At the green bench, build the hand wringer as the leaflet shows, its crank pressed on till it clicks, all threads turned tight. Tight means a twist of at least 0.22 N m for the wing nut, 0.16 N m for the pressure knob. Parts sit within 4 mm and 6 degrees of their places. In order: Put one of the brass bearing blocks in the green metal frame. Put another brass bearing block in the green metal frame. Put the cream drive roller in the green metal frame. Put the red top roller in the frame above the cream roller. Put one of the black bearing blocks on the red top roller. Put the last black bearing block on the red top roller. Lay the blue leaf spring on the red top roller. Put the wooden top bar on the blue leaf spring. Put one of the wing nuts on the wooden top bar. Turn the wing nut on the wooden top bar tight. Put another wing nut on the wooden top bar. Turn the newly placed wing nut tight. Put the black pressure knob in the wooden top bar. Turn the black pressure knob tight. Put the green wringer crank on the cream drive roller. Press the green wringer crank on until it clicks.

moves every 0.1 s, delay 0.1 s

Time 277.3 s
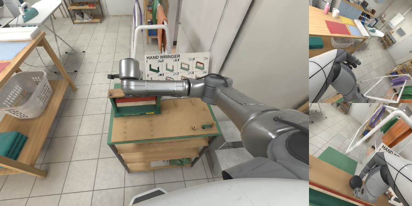C552 R477635385500600500506500600015t515528634i517571635m507549567r489547560e562596342 L407528344548539578586463465104t509510633i525388635m506387635r489387631e350535240 E483552

Rt503524493
Rt503523493
Rt503523493
Rt503523493
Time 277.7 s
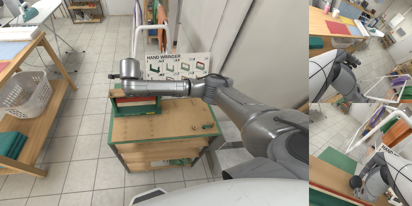C552 R478635385501600500506500600015t515528634i517571635m507549567r489547560e563596342 L407528344548539578586463465104t509510633i525388635m506387635r489387631e351535240 E483552

R501499499500500500500t503523493
Rt503523493
Rt503524493
Rt503524493
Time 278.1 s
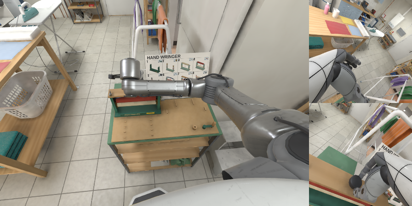C552 R478635385501600500507500600015t515529634i517571635m507549567r489547560e564596342 L407528343548539578586463465104t509510633i525388635m506387635r489387631e351535240 E483552

R501499499t503524493
Rt503524493
Rt503523493
Rt503523493
Rt503520494i502484495
Rt501508498i501493498
Rt500499500i500501500
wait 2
Rt500500499i500501500
Rt500498500i500502500
